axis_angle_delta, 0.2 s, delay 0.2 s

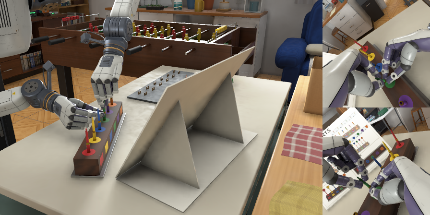R 437 126 73, 62 73 -28, 76 -65 0, 0, tips 15 39 124, 17 52 125, 6 44 67, -10 42 60, -22 40 54. L 446 138 107, 2 1 -100, -40 92 0, 0, tips 17 -39 124, 17 -55 125, 7 -45 62, -10 -43 56, -22 -42 51. Base. Camera 1098 -397 448, -58 71 -40, 78 63 0

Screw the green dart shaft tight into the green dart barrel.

right position: 0.2 0.2 0.0; thumb: 0.1 0.5 -0.2; index: 0.0 -0.3 -0.1; middle: 0.0 0.0 -0.1; ring: 0.0 0.0 0.0; little: 0.0 0.0 0.0
left position: 0.1 -0.1 0.0; rotation: 0.03 0.01 -1.00 22.8; thumb: -0.1 -0.5 -0.1; index: 0.1 0.6 -0.2; middle: 0.0 0.1 0.3; ring: 0.0 0.1 0.3; little: 0.1 0.1 0.2
base: 0.0 0.0 0.0
